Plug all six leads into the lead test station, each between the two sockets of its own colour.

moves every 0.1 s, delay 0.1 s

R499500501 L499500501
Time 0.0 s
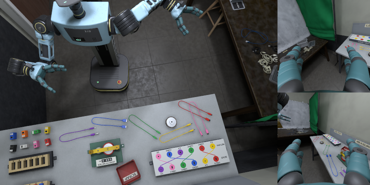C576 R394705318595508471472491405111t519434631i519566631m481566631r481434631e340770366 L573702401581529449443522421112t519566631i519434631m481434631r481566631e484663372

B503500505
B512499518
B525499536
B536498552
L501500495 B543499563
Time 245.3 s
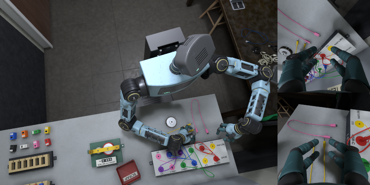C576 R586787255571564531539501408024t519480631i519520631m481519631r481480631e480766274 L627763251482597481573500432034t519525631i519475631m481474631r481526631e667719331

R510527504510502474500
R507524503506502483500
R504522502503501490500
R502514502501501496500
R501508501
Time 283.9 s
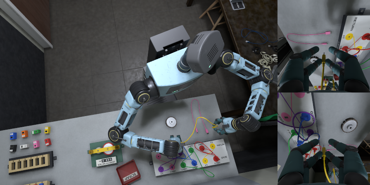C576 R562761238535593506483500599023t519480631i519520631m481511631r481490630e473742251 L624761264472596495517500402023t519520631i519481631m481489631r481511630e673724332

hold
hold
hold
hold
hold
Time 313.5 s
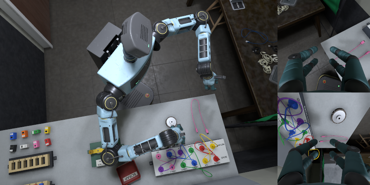C576 R558750251546588509481500598029t519477631i519523631m481523631r481476631e464728225 L618758327554582481467500406030t519523631i519477631m481477631r481523631e587715414

hold
hold
hold
hold
L500505489502506502500r500499500
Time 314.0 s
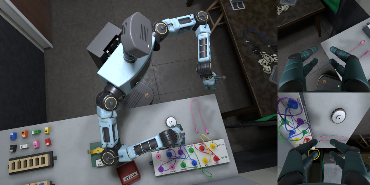C576 R558750251546588509481500598029t519477631i519523631m481523631r481476631e464728225 L618758327554582481467500406030t519523631i519477631m481477631r481523631e587715414

L501512475503513505500
L501520457505522507500
L500524444505529509500
L498525433504534508500
L495524426503537507500
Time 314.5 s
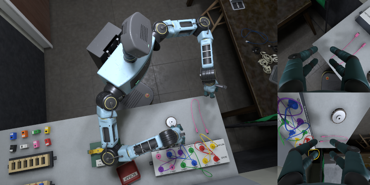C576 R558750250546588509481500598029t519477631i519523631m481523631r481476631e464728225 L618765311540588473442501418030t519523631i519477631m481477631r481522631e591718402

L493522421501538505500
L491520420498539503500
L491520422496537500500
L491521429495533498500
L492522442494526496500
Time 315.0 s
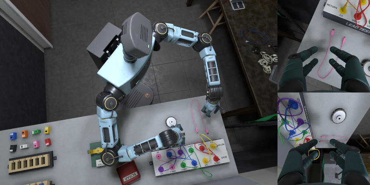C576 R558750250546588509481500598029t519477631i519523631m481523631r481476631e464728225 L615774280518589459410498456030t519523631i519477631m481477631r481522631e591722378

L493521458495519496500
L495515475496512497500
L498508488
hold
hold
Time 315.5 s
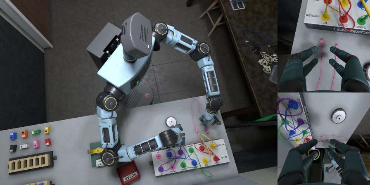C576 R558750250546588509481500598029t519477631i519523631m481523631r481476631e464728225 L613780269513587452404499473030t519523631i519477631m481477631r481522631e588725369

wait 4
L500499502
hold
hold
hold
L500503499494500498500
L502508497487499496500
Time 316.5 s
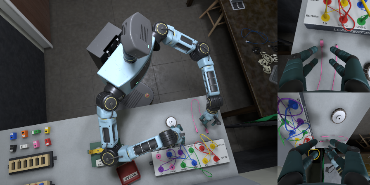C576 R558750250546588509481500598029t519477631i519523631m481523631r481476631e464728225 L614780268513586451404499473030t519523631i519477631m481477631r481522631e588725370

L504513494478499493500
L506516492472498491500
L506519490467498490500
L506521489465498489500
L504522489464499489500
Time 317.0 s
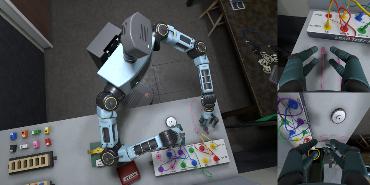C576 R558750250546588509481500598029t519477631i519523631m481523631r481476631e464728225 L617786264523562425405500470030t519523631i519477631m481477631r481522631e585736378

L503523490465499489500
L502524493469499490500
L501524496474499491500
L501523498482499493500e478520482
L500521499e489507481
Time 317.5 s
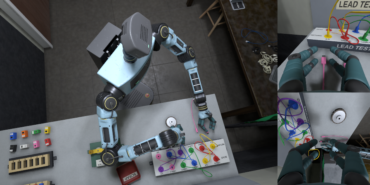C576 R558750250546588509481500598029t519477631i519523631m481523631r481476631e464728225 L618794260529525408405500470030t519523631i519477631m481477631r481522631e574752376

L501514500
L501507500498499499500
hold
hold
hold
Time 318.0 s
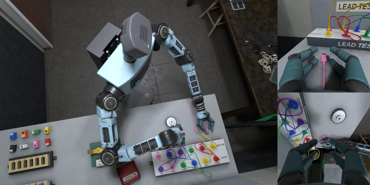C576 R558750250546588509481500598029t519477631i519523631m481523631r481476631e464728225 L618797260531520407405500469030t519523631i519477631m481477631r481522631e573752373

hold
L500500500t500497499i500506498m500505498r500496499
L500499499t500485495i500523492m500522492r500479493
L500499498t500474488i500538479m500538479r500462480
L499500498t500469483i500543469m500543469r500456469
L499501499t500509505i500486506m500494503r500505503
